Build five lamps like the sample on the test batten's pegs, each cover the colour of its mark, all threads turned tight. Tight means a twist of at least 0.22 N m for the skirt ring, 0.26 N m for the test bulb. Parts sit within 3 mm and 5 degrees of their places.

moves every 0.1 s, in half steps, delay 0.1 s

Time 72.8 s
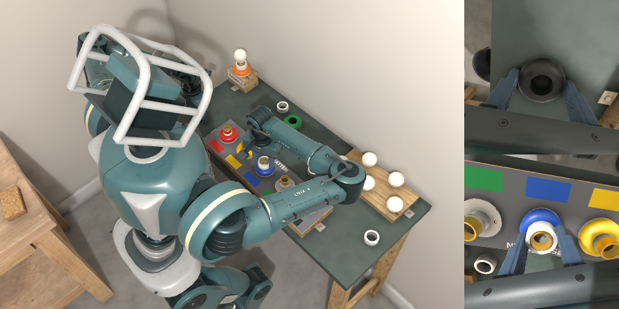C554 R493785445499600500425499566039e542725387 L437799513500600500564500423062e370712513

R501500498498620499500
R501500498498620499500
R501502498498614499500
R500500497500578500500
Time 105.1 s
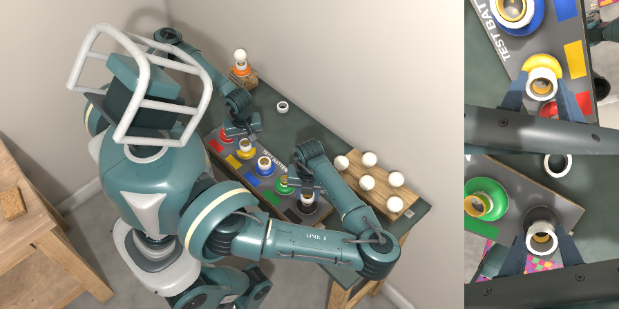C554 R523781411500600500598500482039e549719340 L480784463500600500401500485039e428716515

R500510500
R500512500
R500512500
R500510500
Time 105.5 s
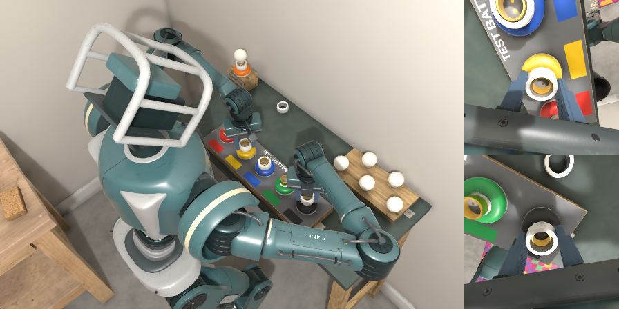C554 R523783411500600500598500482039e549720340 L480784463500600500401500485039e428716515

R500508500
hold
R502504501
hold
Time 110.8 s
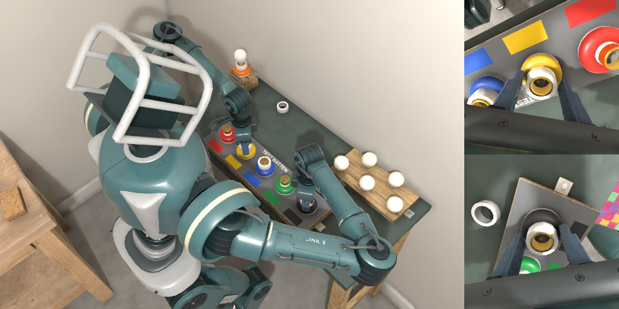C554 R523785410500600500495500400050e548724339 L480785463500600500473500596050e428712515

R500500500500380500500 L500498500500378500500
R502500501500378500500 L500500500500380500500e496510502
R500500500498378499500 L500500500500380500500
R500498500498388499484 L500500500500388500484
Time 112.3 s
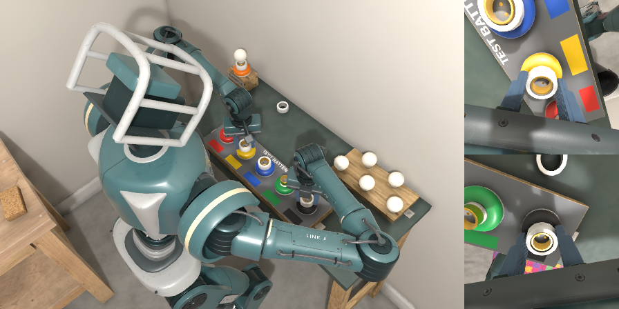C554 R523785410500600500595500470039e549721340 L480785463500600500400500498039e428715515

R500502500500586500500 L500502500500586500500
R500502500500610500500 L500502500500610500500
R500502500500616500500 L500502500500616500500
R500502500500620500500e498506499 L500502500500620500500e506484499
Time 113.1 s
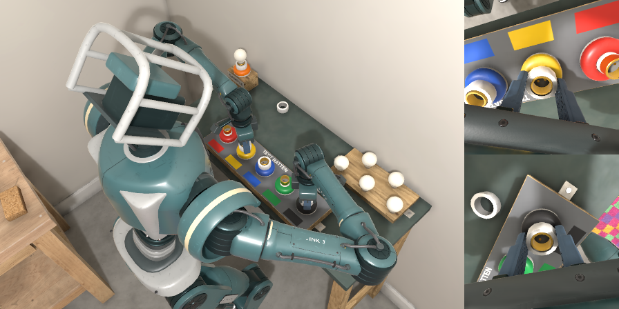C554 R523785410500600499466499406039e548725339 L480785463500600500501500600039e429711515

R500502503501620498500 L500500500500622500500
R500502503501620498500 L500500500500620500500
R500502503501620498500e497508497 L500500500500620500500
R502502504501620498500 L500500500501622498500
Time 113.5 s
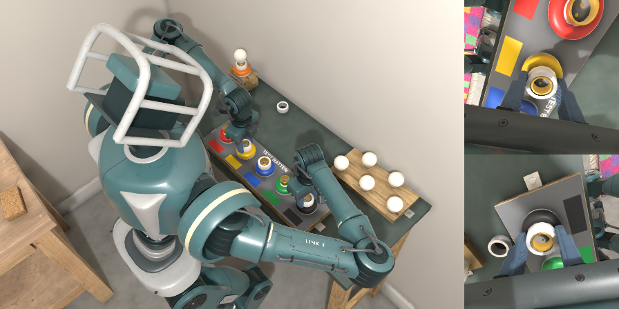C554 R523785410500600499410499456039e547728339 L480785463500600499571501571039e429708515

R503502503501622498500 L500500500501622498500
R503502503503622497500 L502502501500620500500
R503502503503622497500 L502502501502620501500e504488498
R503502503501620498500e496512502 L502502501502622501500
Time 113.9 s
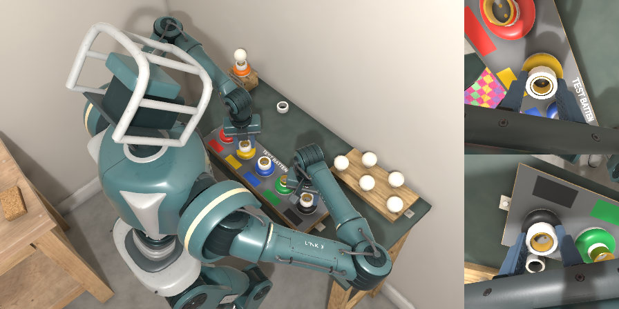C554 R523785410499600500414499551039e546731338 L480785463500600500598500480039e430706514

R503502503501620498500 L502500501501622498500
R503502503500622497500 L502500501501620498500
R504502501500622497500 L500500500500620500500
R504502501500622497500 L502502501502622501500
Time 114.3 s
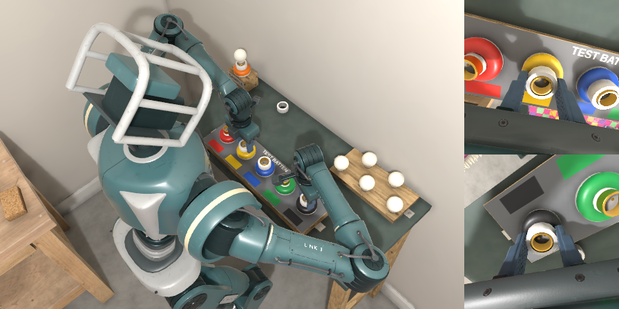C554 R523785410499600500474500597039e545733338 L480785463500600500556500417039e431704514

R504502501500614497500 L502500501500614500500
R504502501500576497500 L502500501500576500500e500492500
R504500501501536498511 L502500501501536498511
Re501494498
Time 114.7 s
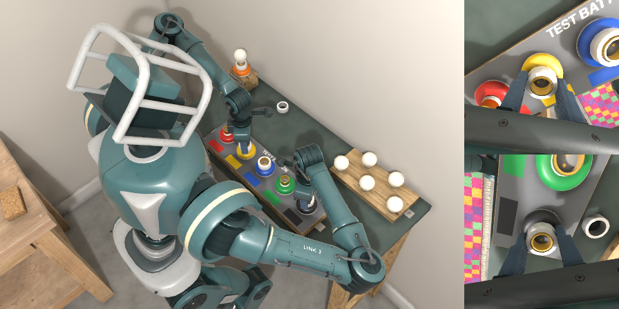C554 R523785410499600500540500592039e544737338 L480785463500600499492499400039e431703514

hold
R500500500498500499500 L498500499500500500500
R500502500500494500500 L498502499500494500500
R500500500500466500500 L500500500500468500500
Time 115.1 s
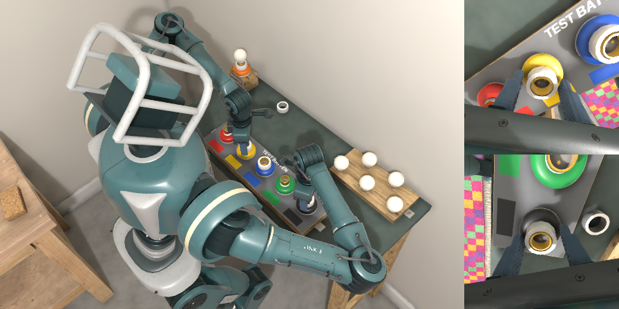C554 R523785410500600500542500591050e544736338 L480785463500600500490500401050e432702513

R500500500500434500500 L500500500500434500500
R500500500499406502500 L500500500500406500500
R500500500499390502500 L500500500498388499500e496506502
R500500500500382500500 L500500500498380499500
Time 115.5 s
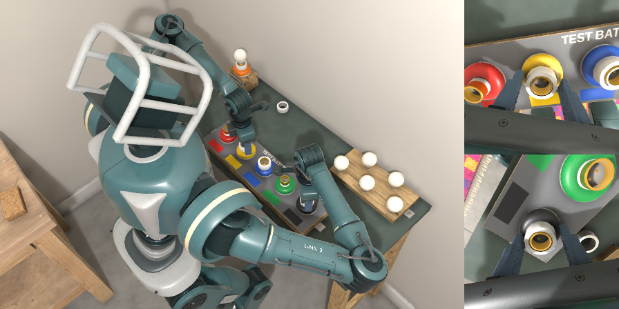C554 R523785411499600500490500600050e545735338 L480785463500600500541500409050e431703514

R500500500500380500500e506480499 L500500500499380502500
R500498500500380500500 L500500500499380502500
R500500500500380500500 L500500500500380500500
R500502500500378500500 L499502502500380500500
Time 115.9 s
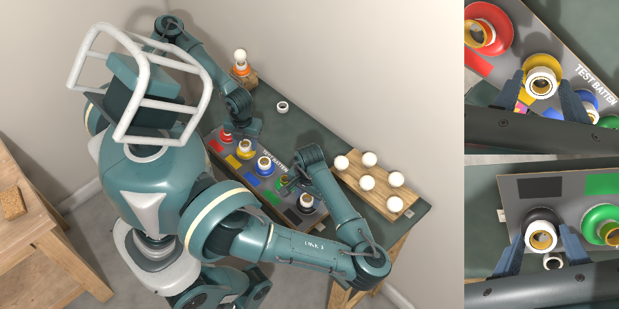C554 R523785410500600500417500556050e546731338 L480785463499600500596501474050e431705514

R500500500500378500500 L500500500501380498500e495510503
R500500500500380500500e505484504 L500500500500378497500
R500500500500380500500 L500500500498378499500
R500498500500380500500 L500500500499380502500
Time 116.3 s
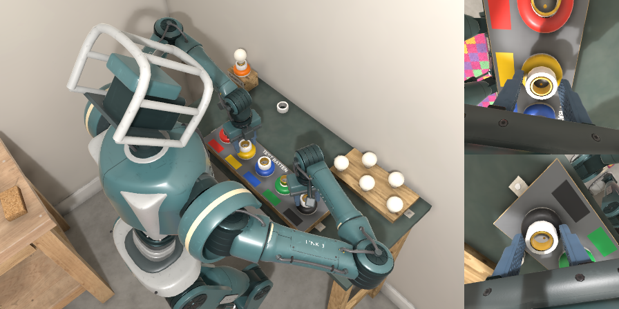C554 R523785411500600500408500461050e547727339 L480785463500600500574500567050e429708515

R500500500497380500500 L500500500500380500500e501508498
R500500500497380500500 L500500500500380500500
R500500500500380500500 L500500500500380500500
R500500500500380500500 L500500500500380500500
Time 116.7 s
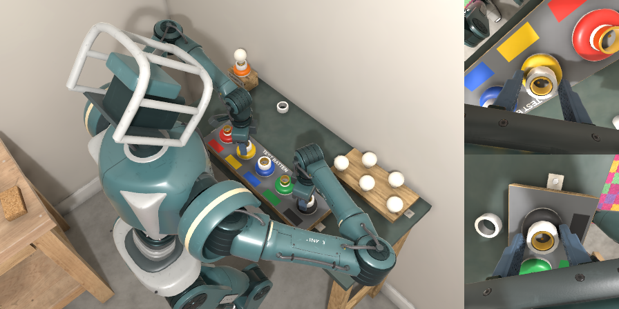C554 R523785410500600500461500408050e548726339 L480785463500600500507500600050e429709515

R500500500500380500500 L500500500500380500500e497512500
R500500500499378502500 L500500500498378499500
R500500500499378502500e505482504 L500500500500378500500
R502500501500380500500 L500500500500380500500
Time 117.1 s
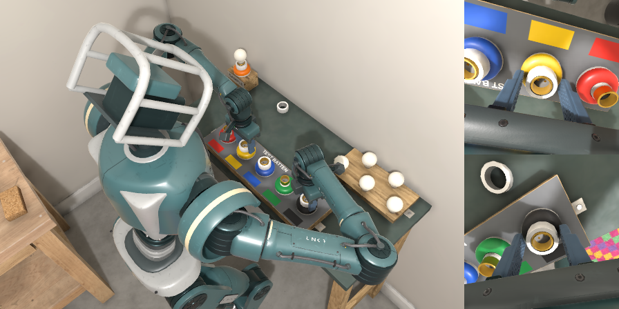C554 R523785410500600500547500412050e548724339 L480785463500600500427500568050e428713515

R500500500500388500484 L500500500500388500484e497510500
R500500500498428499500 L499502502500428500500
R500500500498472499500 L500500500500472500500
hold
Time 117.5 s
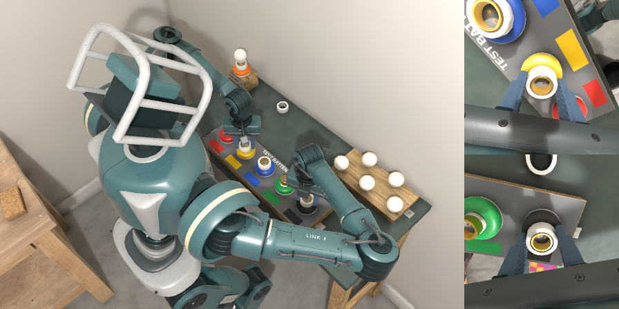C554 R523785411500600500591500458040e549721340 L480785463500600500401500511040e427715515

hold
R501500498500502500492 L500500500500502500492
hold
R500500500500500500500 L500500500500500500500
hold
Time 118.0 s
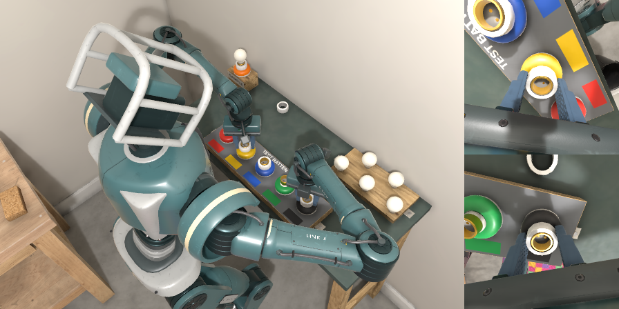C554 R523785410500600500591500458039e549721340 L480785463500600500401500511039e427715515

R500500500500506500500 L500500500500506500500
R500500500500538500500 L500500500500538500500
R500500500500576500500 L500500500500576500500
R500500500500602500500 L500500500500602500500e507482498
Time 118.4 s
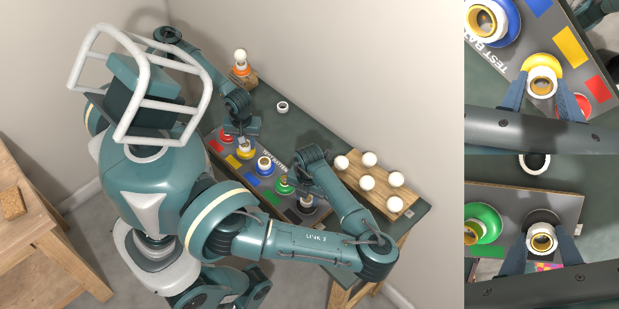C554 R523785410500600500576500435039e549722340 L480785463500600500407500537039e428714515

R500500500500614500500 L500500500500614500500
R500500500501620498500 L500500500500620500500
R500500500501622498500 L500500500500622500500
R499500502503620500500 L500500500500622500500
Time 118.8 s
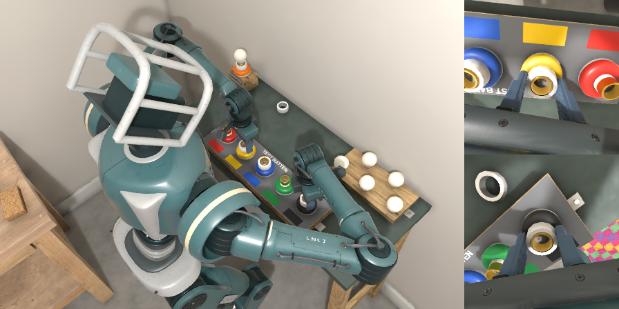C554 R523785410500600500511500401039e548724339 L480785463500600500457500590039e428712515

R502500501502620501500e497506500 L500500500501620498500e504484498
R502500501501622498500 L500500500501620498500
R500500503501622498500 L500500500502620501500
R500500503501620498500 L500502500502622501500
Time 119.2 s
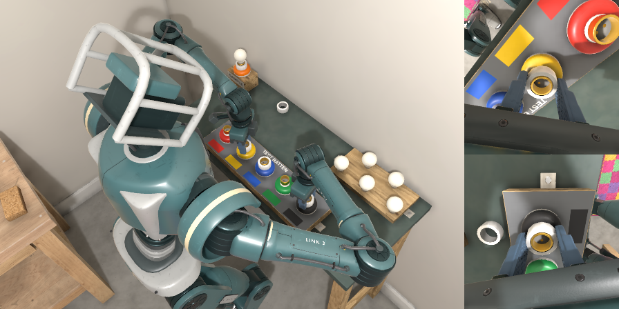C554 R523785410500600499423499436039e548727339 L480785463500600500552500585039e429709515

R500500503501620498500 L500502500500622500500e504486501
R500500503501622498500 L500500500500622500500
R503500503503620497500 L502500501500620500500
R503502503503620497500 L502500501500620500500
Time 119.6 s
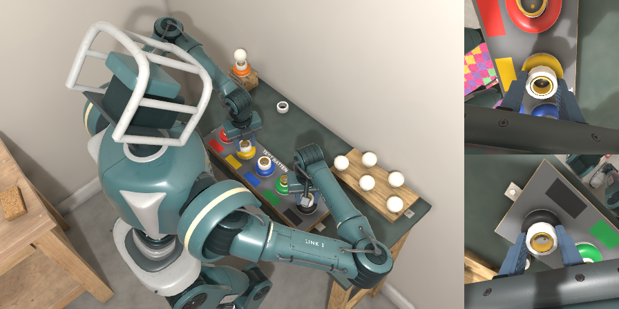C554 R523785410499600499400499508039e547729339 L480785463500600500597500524039e430707514

R503500503503622497500 L502500501501620498500e505484497
R503500503501622498500 L502500501501622498500
R503500503501620498500 L502500501500622500500
R504500501501620498500e497510497 L502500501500620500500
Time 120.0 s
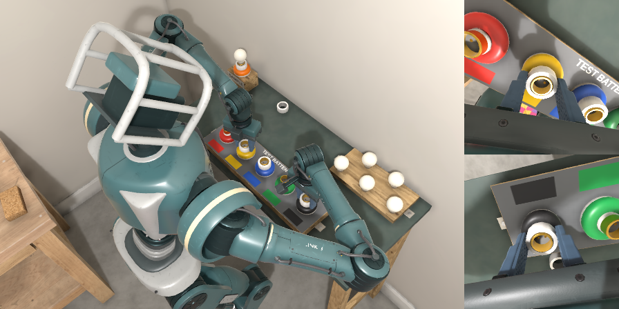C554 R523785410499600499443500582039e546732338 L480785463500600500580500440039e431704514

R504500501501622496500 L502500501501620498500
R504500501500622497500 L502500501501622498500
R504500501500614497500 L502500501500614500500e507488495
R504500501501578498500 L500500500500576500500
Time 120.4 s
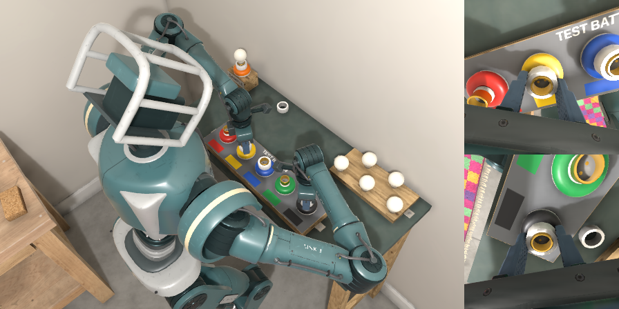C554 R523785410499600500527501596039e545735338 L480785463500600499506499400039e431703514

R504500501501536498511 L501500498501536498511
R503500500500512497500 L502500501501512498500
L502500501
hold
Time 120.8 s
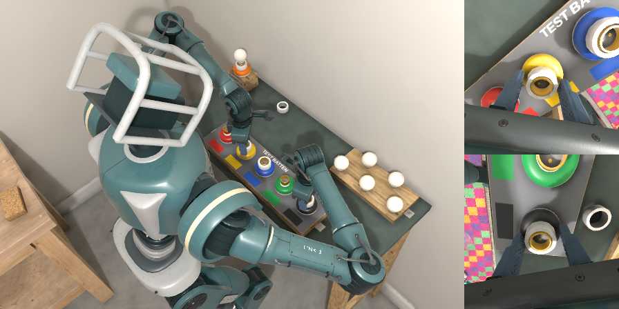C554 R523785410500600500551500586050e544737338 L480785463500600500480500402050e432702513

R500500500500494500500 L498500499500494500500
R500500500500466500500 L498500499500468500500
R500500500500434500500 L500500500500434500500
R500500500500406500500 L500500500499406502500
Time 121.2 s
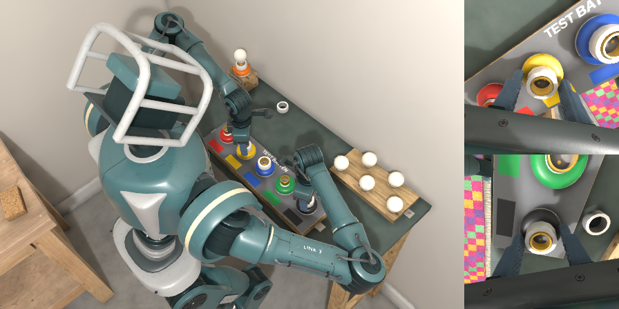C554 R523785410500600500529500596050e544736338 L480785463500600500504500400050e431702514

R500500500499388502500 L500500500499388502500e500508500
R500500500499380502500 L500502500500382500500
R500500500500380500500e507478501 L500500500500380500500
R500500500500380500500 L500500500498378499500
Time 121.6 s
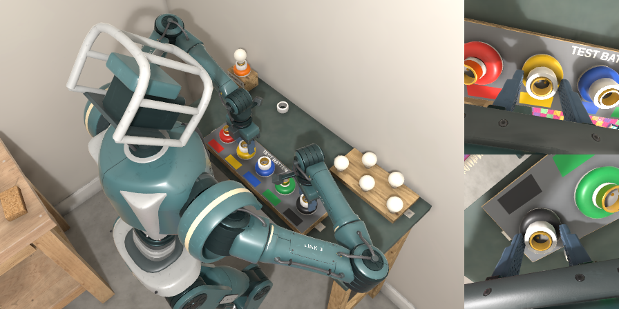C554 R523786410500600500448500585050e546733338 L480785463499600500577500436050e431704514

R500500500500380500500 L500500500498378499500e497508500
R500500500499380502500 L500502500500380500500
R500500500499380502500 L500500500500380500500
R500500500500380500500 L500500500500380500500
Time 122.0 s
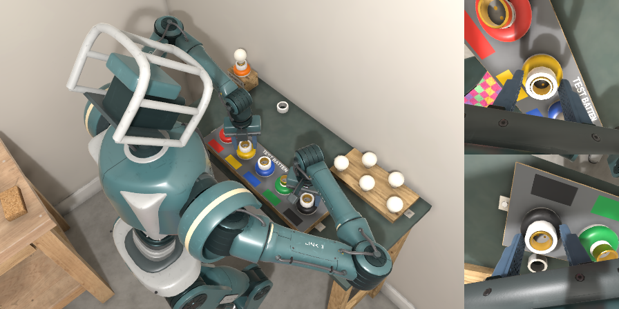C554 R523785410500600500401500514050e547730339 L480785463500600500598500519050e430707514

R500500500500380500500 L500500500500380500500e497508503
R500500500500378500500 L500500500500378500500
R500500500500378500500 L500500500500378500500
R500500500500380500500e504484501 L500500500500380500500
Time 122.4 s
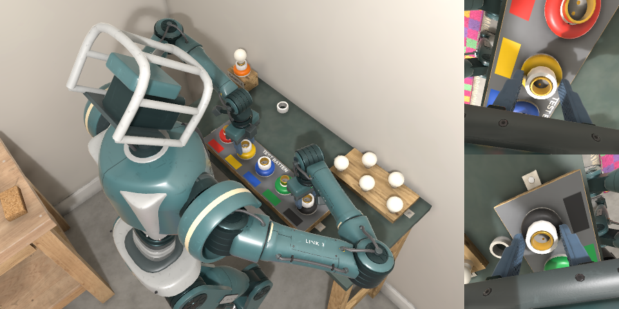C554 R523786410500600500427500432050e547727339 L480785463500600500548500588050e430709515

R500500500499380502500 L500500500500380500500
R502500501497380500500 L500500500500380500500e496508502
R500500500500380500500 L500500500500380500500
R500500500500378500500 L500500500501378498500
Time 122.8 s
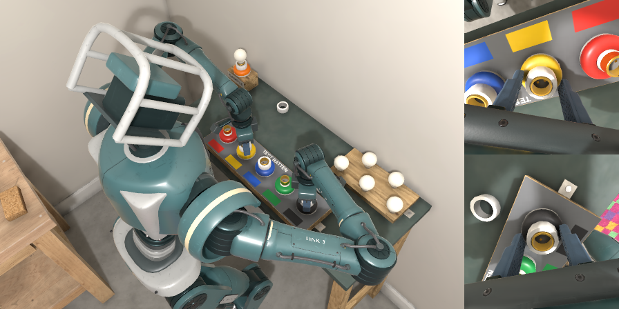C554 R523786411500600500505500400050e548724339 L480785463499600500463500593050e429712515

R500500500500378500500 L500500500501378498500e497512500
R500498500500380500500 L499500502498380499500
R500500500499388502484 L500500500498388499483
R500500500500428500500e502486507 L500500500500428500500
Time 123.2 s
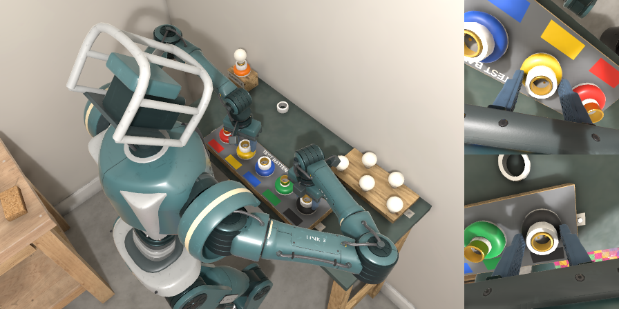C554 R523785410500600500573500432049e549722339 L480785463500600500409500541050e428714515

hold
R501500498500496500500 L500500500500496500500
hold
R500500500500500500491 L500500500500500500491
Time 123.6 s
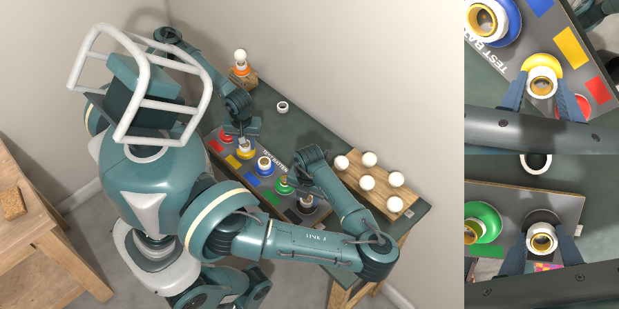C554 R523786410499600500586501450040e549721340 L480785463500600500402500520040e427715515

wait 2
R500500500500528500500 L500500500500528500500
R500500500500560500500 L500500500500560500500e503488500
R500500500500588500500 L500500500500588500500
R500500500500608500500 L500500500500606500500
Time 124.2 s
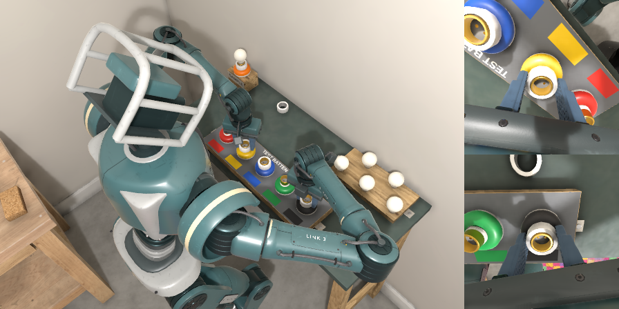C554 R523786410500600500569500427039e549722339 L480785463500600500412500547040e428714515

R500500500500616500500 L500500500502616501500
R500500500501618498500 L500500500502620501500e510482498
R500500500501620498500 L500500500500620500500
R502500501500620500500e497508500 L500500500500618500500
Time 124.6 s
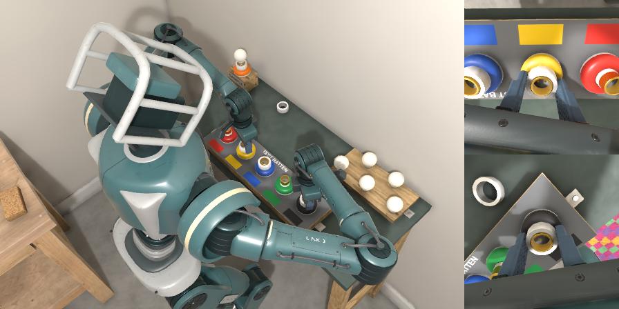C554 R523786410500600500502500400039e548724339 L480785463500600500466500594040e429711515

R502500501500618500500 L500500500500618500500
R502500501501618498500 L500500500500620500500
R500500503501620498500 L500500500500620500500
R500500503501620498500 L500500500501620498500
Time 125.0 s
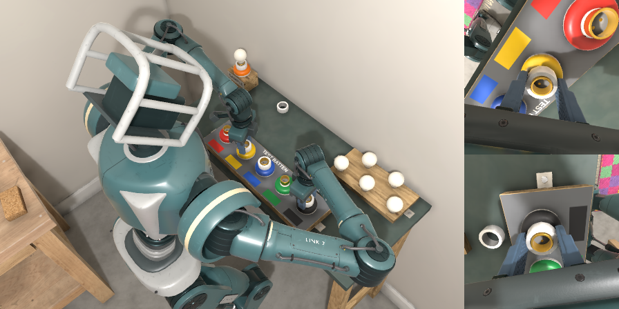C554 R523786410499600499418499443039e547727339 L480785463500600499559501581040e430709515

R500500503501620498500e497510500 L500500500501620498500e505484497
R502500501503620497500 L502500501500620500500
R503500503503620497500 L502500501502620501500
R503500503501618498500 L502500501501618498500
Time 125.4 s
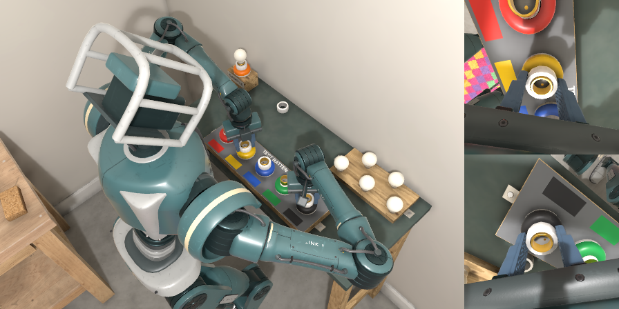C554 R523786410499600500404500526039e547730338 L480785463500600499600501506040e431706514

R503500503501618498500 L502500501501618498500e505484497
R503500503501620498500 L502500501500620500500
R504500501501620498500 L502500501502620501500
R504500501500620497500 L502500501500618500500
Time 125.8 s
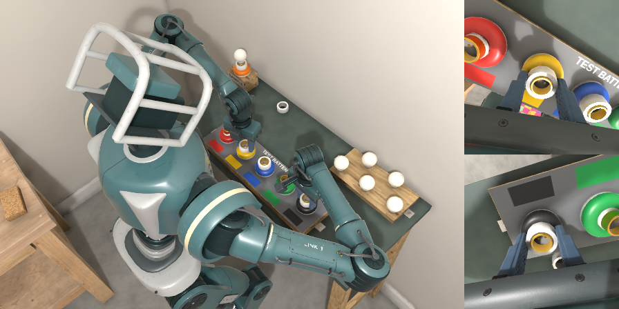C554 R523786410499600500458500591039e545734338 L480786463500600500569500428040e431704514

R504500501500620497500 L502500501501618498500
R503500503500614497500 L502500501501616498500
R504500501500592497500e497508500 L500500500500594500500e505488497
R504500501501566498500 L500500500500566500500
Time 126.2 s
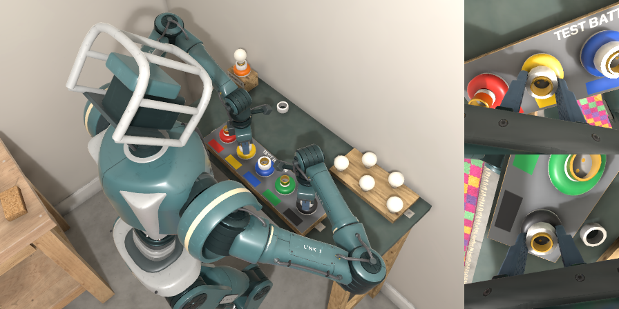C554 R523786410499600499539501592039e544737338 L480786463500600500492500400040e432702513

R504500501501544498500 L502500501500542500500
R502500501501528498500 L502500501501526498500
R500500503501514498500 L500500500502514501500
L500500500502508501500
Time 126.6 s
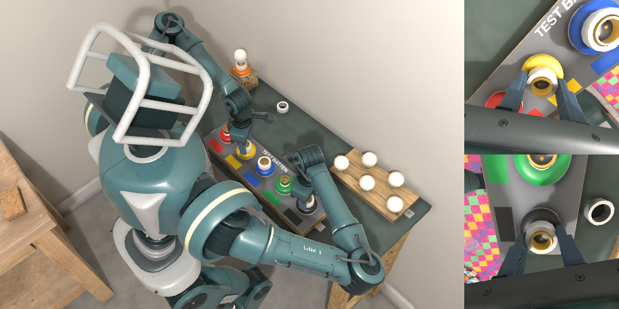C554 R523786410500600499561501579040e544737338 L480786463500600499468499405040e432701513

hold
hold
R500500503500502500510 L499500502500502500510
hold
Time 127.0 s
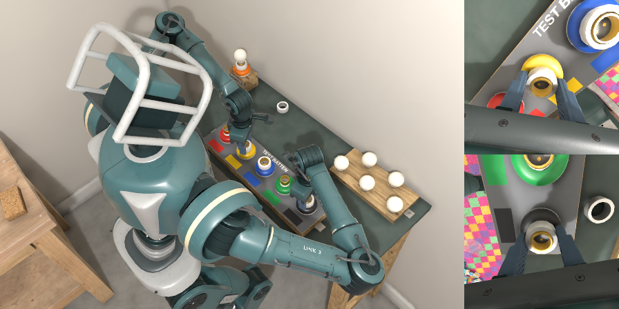C554 R523786410500600499563501578040e544737338 L480786463500600500466500406040e432701513

hold
hold
R500494500503492500500 L500488500500498500500
R500480500502480501500 L500468500500492500500
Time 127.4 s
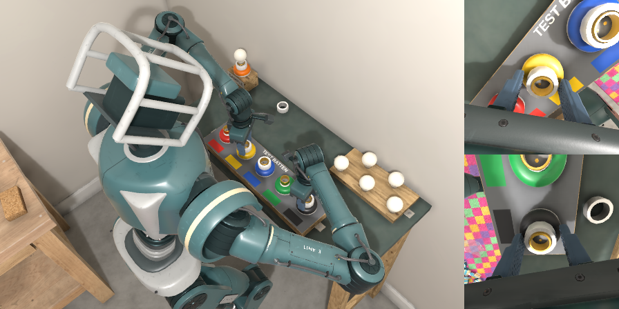C554 R523786410500600499563501577050e544737338 L480786463499600500465500406050e432701513

R500470500500454500500 L510452513500482497507
R500470500500420500500 L525450536500468497500
R502474504500398500507 L541466563500456497500
R508478509499392502500 L556496580500450497500
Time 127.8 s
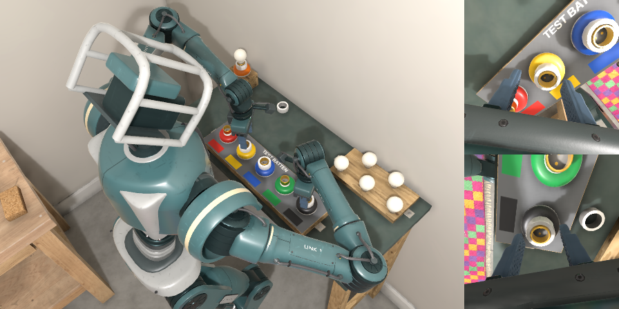C554 R523781410500600500534500594050e545734338 L482777467501600500478500402057e429697514

R511484515497392500500 L562518591500448497500e502512501
R516492518500392500500 L563526594500448497500e508518499
R516498521500392500500 L563526594501448496500e517518496
R516500521500390500500 L563526594501448496500
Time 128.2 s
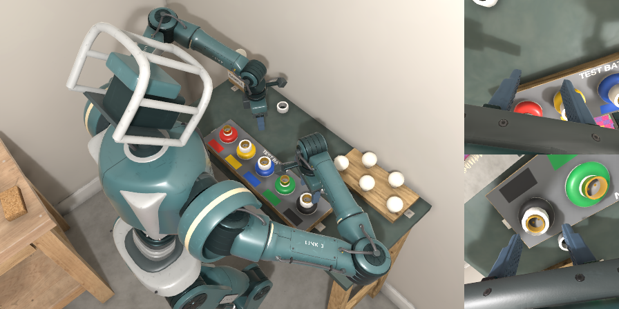C554 R526777414500600500448500585057e547730342 L496779487503600500520500402057e430700514

R516502521500390500500e507484516 L563524594501450496500
R519502521500392500500 L559524588501452496500
R519502521500392500500 L551520576503458497500
R516502521500390500500 L539516559503468497500
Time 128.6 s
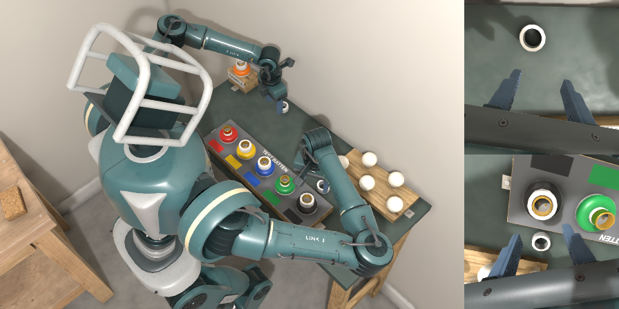C554 R529777418500600500405500532057e548728345 L508784505505600502550499414057e434704512

R517502520500390500500 L525510536501480498500
R517502520500390500500 L511506515
R516502521500390500500
R516506521500392500500 L500500500501500498500
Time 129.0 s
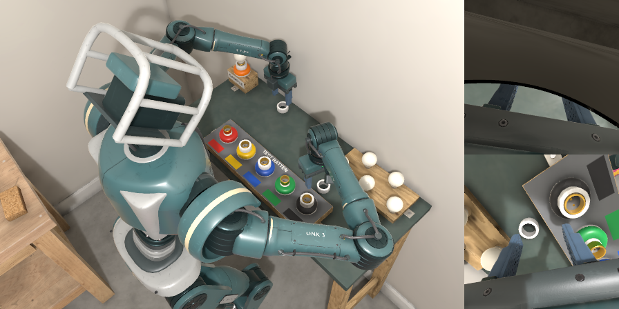C554 R534778423500600500416500445057e549726349 L513786513505600504564500423057e439708510

R516510518500392500500
R516512518500390500500
R513516516498390499500
R511520512498390499500
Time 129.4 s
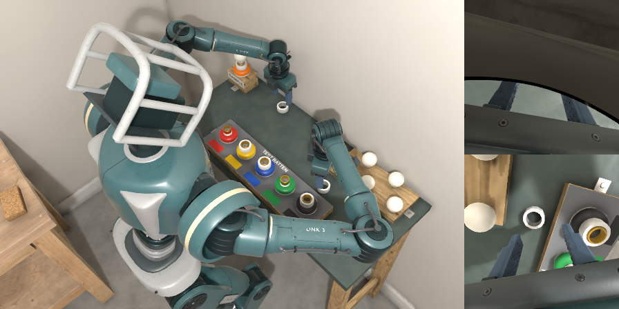C554 R537780427500600500481500402057e549725353 L513786513505600504564500423057e439708510

R508524509500392500500
R505526507500392500500
R503520503500416500500
R502508501500458500500
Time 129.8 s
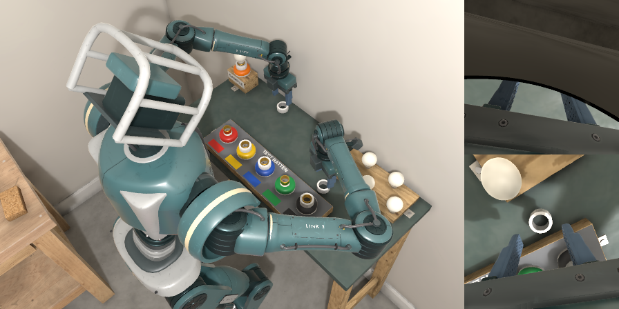C554 R538785429500600500548500412057e549725354 L513786513505600504564500423057e439708510

R500502500500488500500
hold
hold
R500518500 L503518500
